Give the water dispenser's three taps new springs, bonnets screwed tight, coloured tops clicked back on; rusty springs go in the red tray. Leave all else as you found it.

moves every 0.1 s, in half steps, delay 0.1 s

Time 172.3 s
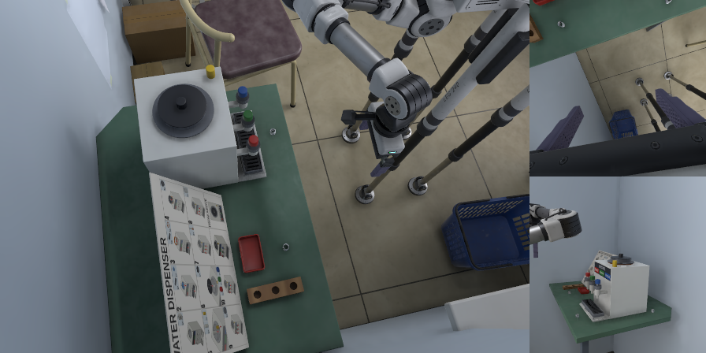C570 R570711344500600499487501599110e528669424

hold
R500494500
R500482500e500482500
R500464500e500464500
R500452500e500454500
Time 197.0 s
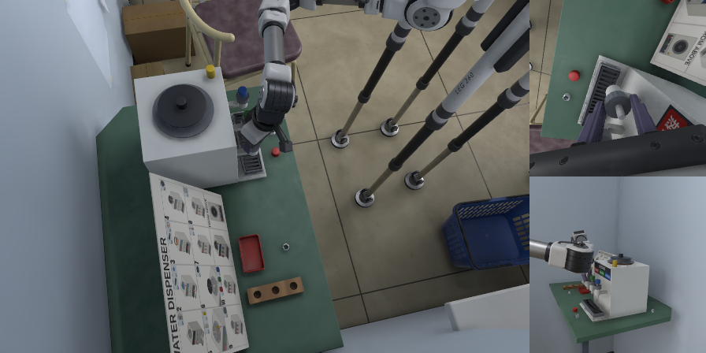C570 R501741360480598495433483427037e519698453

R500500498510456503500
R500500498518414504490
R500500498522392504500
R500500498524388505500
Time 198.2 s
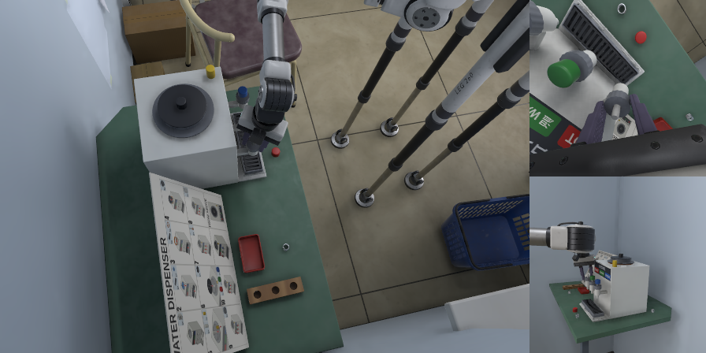C570 R501741360481598495598518487037e518680454

R498502500523388509500
R498502500523388509500
R498502500523388509500
R498502500521388506500
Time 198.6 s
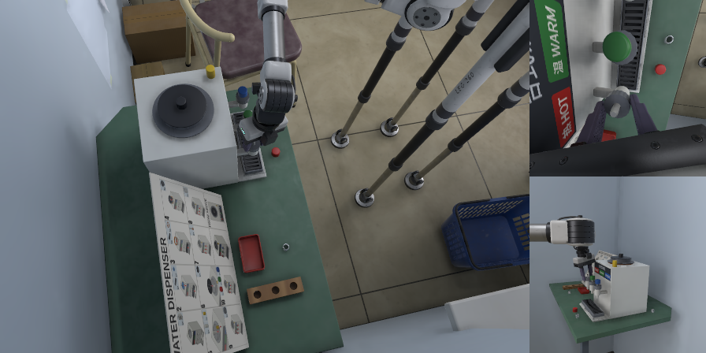C570 R502741360480598496574518565037e518675453

R498502500522390504500
R498502500524390505500e500484496
R498502500524388505500
R498500500524388505500
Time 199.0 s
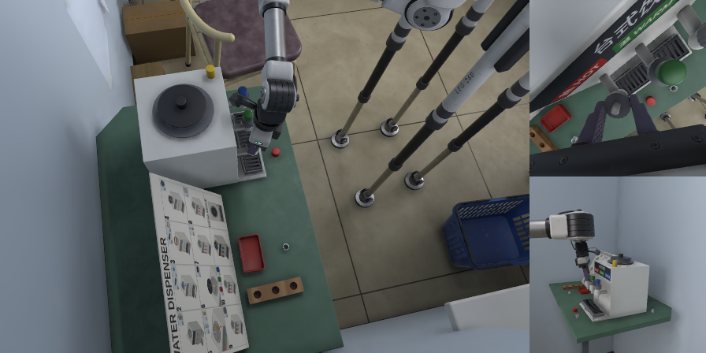C570 R502741360479598495503505600036e518671453

R498500500524388505500
R498500498526388505500e499488492
R498500498526388505500
R498500498523396507510
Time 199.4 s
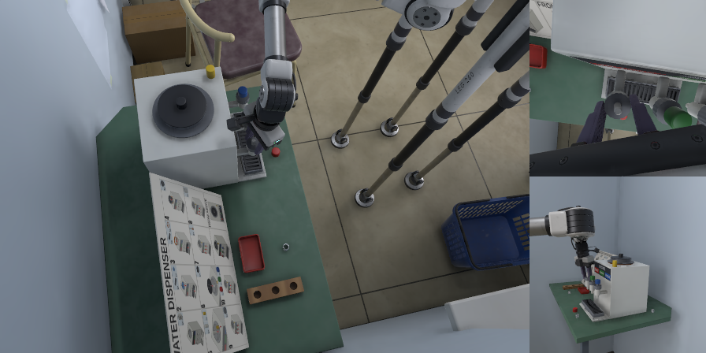C570 R501741360480598495437491577036e518669453

R498500498515434506500
R498502498507474505500
hold
hold
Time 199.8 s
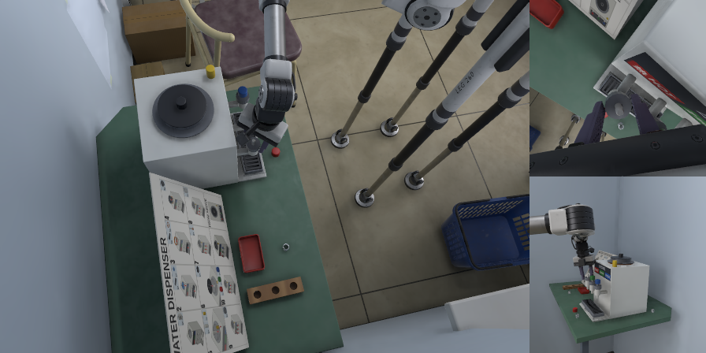C570 R501741360480598495412484545046e518667452

hold
R500498502500508500500
R500498502492546499500
R500500500482588496500
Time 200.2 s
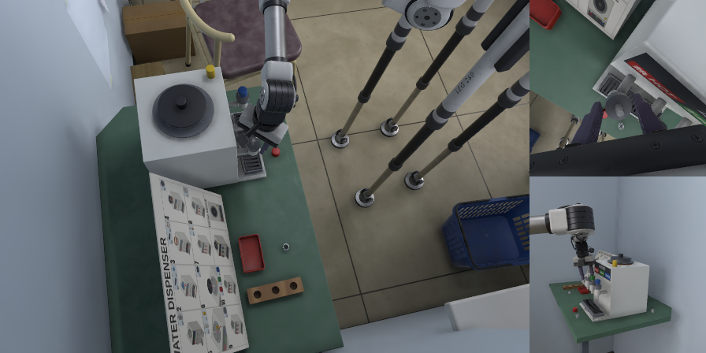C570 R501741360479598496419485556046e518666452

R500500500476608495500
R500500500476610495500e499520506
R500500500478612496500
R500502500478612496500
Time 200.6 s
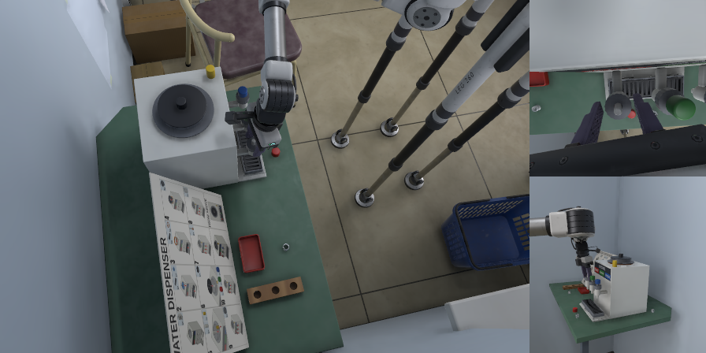C570 R501741360480598496484501599046e518670452

R500500500476612497500
R500500500476612497500e499522506
R500500500476610495500
R500500500476610495500
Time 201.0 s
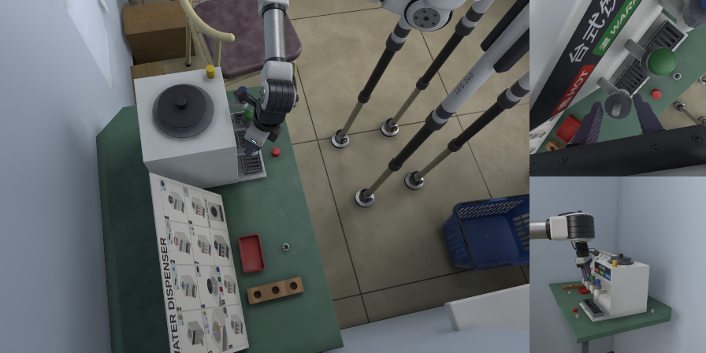C570 R501741360480598496561516578046e518674453

R500500500478612496500
R500500500478612496500e498522498
R500500500476612495500
R500500500476612497500
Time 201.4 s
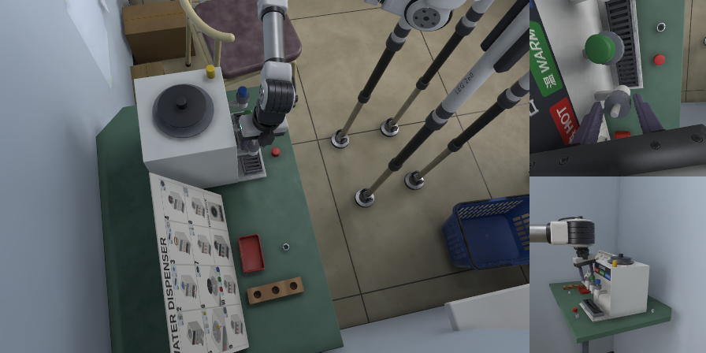C570 R501741360480598496597520516046e518677453

R500500500478610497500
R500500500478610496500e500532498
R500502500476612495500
R500502500476612495500
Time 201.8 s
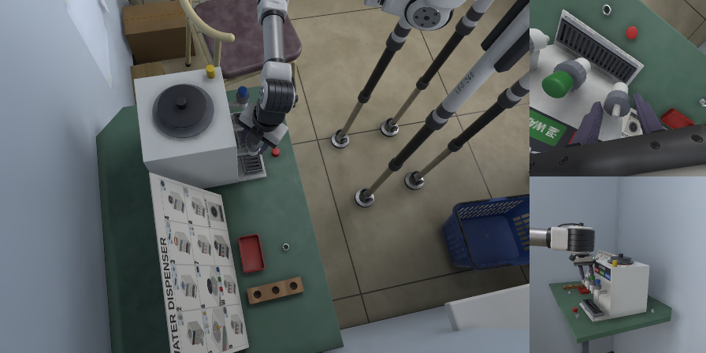C570 R501741360480598496577513438046e518682453

R500500500478612496500
R500500500478612496500
R500500500476610497500
R500500500476610497500
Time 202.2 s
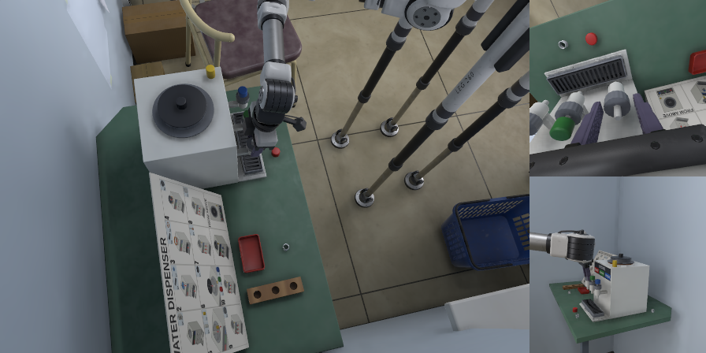C570 R501741360480598496507497400046e518688453

R500500500478612496500e503538492
R500500500480604496500
R500500500486566496500
R500500500494526499500
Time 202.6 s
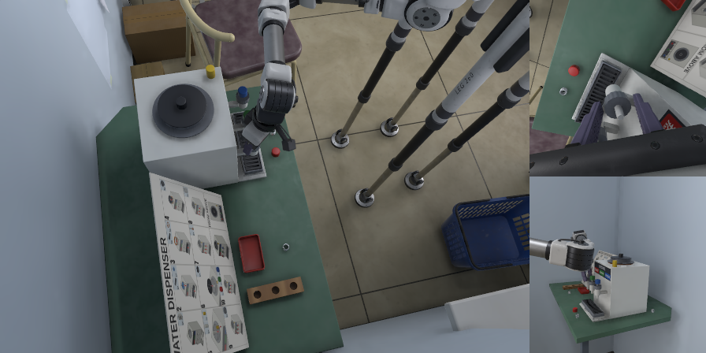C570 R501741360480598495435483426046e519697453

hold
R500500500500498500483
hold
R500500500500500500500
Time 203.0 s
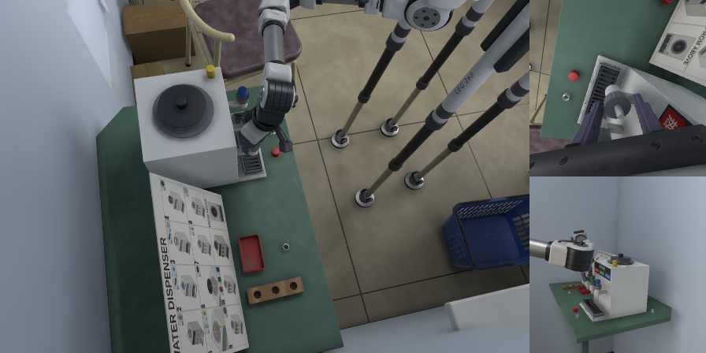C570 R501741360480598495434483427040e519697453

hold
hold
hold
R500500498510454503500
R500500498520410504490
